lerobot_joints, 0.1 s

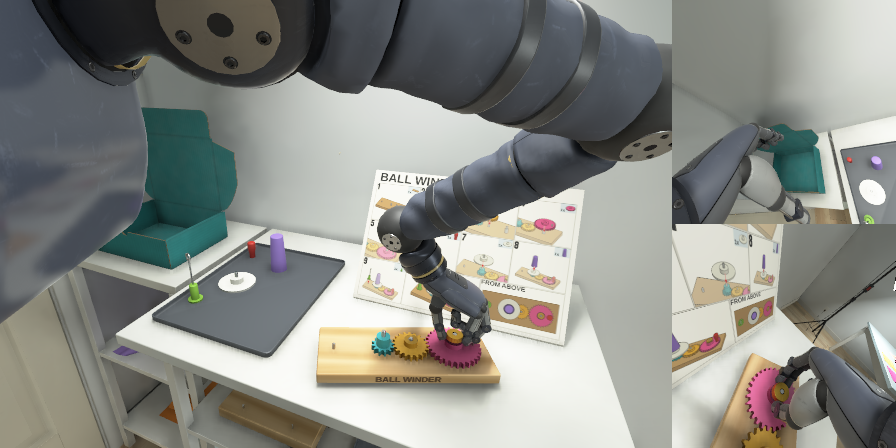R joints 39 75 -86 107 39 -84 153, 320 -493 59, 0 0 -100, -21 -98 0, 24, tips 13 27 124, 24 65 126, 7 66 126, -9 40 59, -21 40 54. L joints 104 17 -72 80 66 -96 59, 609 31 549, 0 0 -100, -100 0 0, 96, tips 15 12 123, 21 -106 124, 4 -106 125, -13 -107 122, -28 -104 102. Torso joints 833. Camera -181 -282 476, 92 -1 -39, -1 -100 0
{"right_j1.pos": 39.5, "right_j2.pos": 74.7, "right_j3.pos": -86.2, "right_j4.pos": 107.4, "right_j5.pos": 38.9, "right_j6.pos": -84.5, "right_j7.pos": 152.9, "right_grip.pos": 25, "right_thumb_x.pos": 13.0, "right_thumb_y.pos": 26.8, "right_thumb_z.pos": 124.5, "right_index_x.pos": 24.1, "right_index_y.pos": 65.0, "right_index_z.pos": 125.8, "right_middle_x.pos": 6.8, "right_middle_y.pos": 65.8, "right_middle_z.pos": 125.9, "right_ring_x.pos": -9.3, "right_ring_y.pos": 39.8, "right_ring_z.pos": 59.2, "right_little_x.pos": -21.3, "right_little_y.pos": 39.5, "right_little_z.pos": 53.9, "left_j1.pos": 104.1, "left_j2.pos": 16.7, "left_j3.pos": -72.1, "left_j4.pos": 80.3, "left_j5.pos": 66.5, "left_j6.pos": -96.5, "left_j7.pos": 58.8, "left_grip.pos": 100, "left_thumb_x.pos": 15.1, "left_thumb_y.pos": 12.0, "left_thumb_z.pos": 123.1, "left_index_x.pos": 21.1, "left_index_y.pos": -105.7, "left_index_z.pos": 124.2, "left_middle_x.pos": 4.0, "left_middle_y.pos": -106.2, "left_middle_z.pos": 125.3, "left_ring_x.pos": -12.5, "left_ring_y.pos": -106.9, "left_ring_z.pos": 121.5, "left_little_x.pos": -28.1, "left_little_y.pos": -104.4, "left_little_z.pos": 102.2, "t1.pos": 832.5}

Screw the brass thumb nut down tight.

{"right_j1.pos": 39.6, "right_j2.pos": 75.1, "right_j3.pos": -86.2, "right_j4.pos": 108.1, "right_j5.pos": 38.2, "right_j6.pos": -84.4, "right_j7.pos": 151.6, "right_grip.pos": 30, "right_thumb_x.pos": 14.1, "right_thumb_y.pos": 24.7, "right_thumb_z.pos": 124.0, "right_index_x.pos": 23.4, "right_index_y.pos": 66.9, "right_index_z.pos": 125.3, "right_middle_x.pos": 6.8, "right_middle_y.pos": 68.5, "right_middle_z.pos": 124.8, "right_ring_x.pos": -9.6, "right_ring_y.pos": 39.7, "right_ring_z.pos": 58.7, "right_little_x.pos": -21.0, "right_little_y.pos": 39.5, "right_little_z.pos": 54.2, "left_j1.pos": 104.1, "left_j2.pos": 16.7, "left_j3.pos": -72.1, "left_j4.pos": 80.2, "left_j5.pos": 66.5, "left_j6.pos": -96.4, "left_j7.pos": 58.7, "left_grip.pos": 100, "left_thumb_x.pos": 15.1, "left_thumb_y.pos": 12.0, "left_thumb_z.pos": 123.1, "left_index_x.pos": 21.1, "left_index_y.pos": -105.7, "left_index_z.pos": 124.2, "left_middle_x.pos": 4.0, "left_middle_y.pos": -106.2, "left_middle_z.pos": 125.3, "left_ring_x.pos": -12.5, "left_ring_y.pos": -106.9, "left_ring_z.pos": 121.5, "left_little_x.pos": -28.1, "left_little_y.pos": -104.4, "left_little_z.pos": 102.2, "t1.pos": 832.5}
